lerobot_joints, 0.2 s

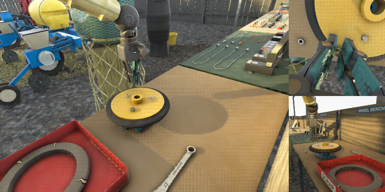R joints 106 34 54 119 -90 -60 -111, 609 -79 142, 0 0 -100, 20 -98 0, 12. Torso joints 797. Base. Camera 1199 -282 462, -77 32 -55, 42 90 -7
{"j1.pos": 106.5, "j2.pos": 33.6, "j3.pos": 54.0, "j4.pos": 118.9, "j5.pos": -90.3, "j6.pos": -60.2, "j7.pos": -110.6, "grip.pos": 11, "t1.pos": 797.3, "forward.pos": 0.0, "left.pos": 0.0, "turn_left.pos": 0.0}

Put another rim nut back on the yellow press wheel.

{"j1.pos": 106.7, "j2.pos": 35.9, "j3.pos": 53.2, "j4.pos": 117.1, "j5.pos": -89.5, "j6.pos": -60.2, "j7.pos": -133.0, "grip.pos": 0, "t1.pos": 797.3, "forward.pos": 0.0, "left.pos": 0.0, "turn_left.pos": 0.0}
